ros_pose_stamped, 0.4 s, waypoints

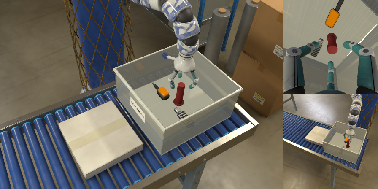R 752 -13 950, 0 0 -100, 0 100 0, 75, tips 0 -45 147, 40 23 147, -39 23 146. Camera 1404 -637 1818, -57 37 -73, 53 85 1
pose: {position: {x: 0.7518, y: -0.0127, z: 0.9497}, orientation: {x: 0.001, y: -1.000, z: 0.002, w: 0.002}}
gripper: {position: 0.0746}
thumb: {thumb_x: 0.0000, thumb_y: -0.0451, thumb_z: 0.1469}
index: {index_x: 0.0397, index_y: 0.0229, index_z: 0.1467}
middle: {middle_x: -0.0388, middle_y: 0.0227, middle_z: 0.1465}

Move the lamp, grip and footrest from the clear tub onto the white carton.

pose: {position: {x: 0.7504, y: -0.0085, z: 0.9018}, orientation: {x: 0.000, y: -1.000, z: 0.000, w: 0.001}}
gripper: {position: 0.0413}
thumb: {thumb_x: 0.0000, thumb_y: -0.0331, thumb_z: 0.1443}
index: {index_x: 0.0261, index_y: 0.0152, index_z: 0.1436}
middle: {middle_x: -0.0253, middle_y: 0.0143, middle_z: 0.1434}
